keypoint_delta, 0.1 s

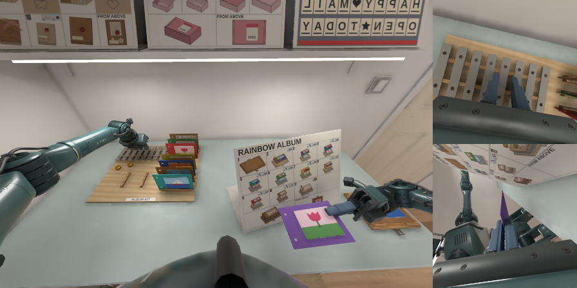R 331 419 201, -96 22 -15, 22 97 2, 4. L -386 497 585, 0 88 48, 100 -1 1, 22. Base. Head 4 39. Camera 557, 0 63 78, 100 0 0

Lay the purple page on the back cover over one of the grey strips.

R500500500501504500499495500 L499510499 B500500500 E500499
